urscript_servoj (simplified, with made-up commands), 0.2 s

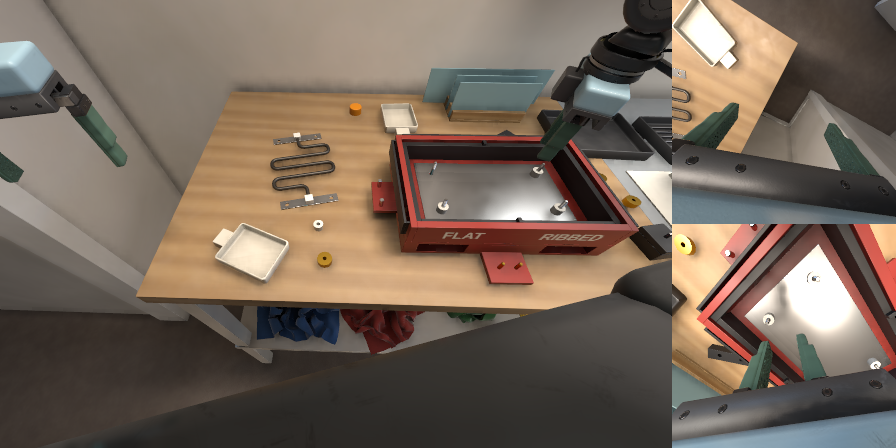R joints 139 75 -102 102 96 -95 -20, 468 -453 124, 2 0 -100, -73 68 -1, 33. L joints 141 45 -97 97 106 -97 51, 519 250 192, 0 1 -100, 0 100 1, 110. Torso joints 381. Base. Head -14 55. Camera 193 -17 422, 56 -13 -82, -23 -97 0
right: servoj([2.4241, 1.3036, -1.7791, 1.7806, 1.6784, -1.6638, -0.3524])
right: rq_move(179)
left: servoj([2.4603, 0.7924, -1.6917, 1.6870, 1.8511, -1.6982, 0.8976])
left: rq_move(0)
set_torso([0.381])
set_base([0.000, 0.000, 0.0000])
set_head([-0.2369, 0.9615])

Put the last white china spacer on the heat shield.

right: servoj([2.4699, 1.2369, -1.7826, 1.8570, 1.7337, -1.6812, -0.2714])
left: servoj([2.4583, 0.7929, -1.6925, 1.6876, 1.8502, -1.6965, 0.8974])
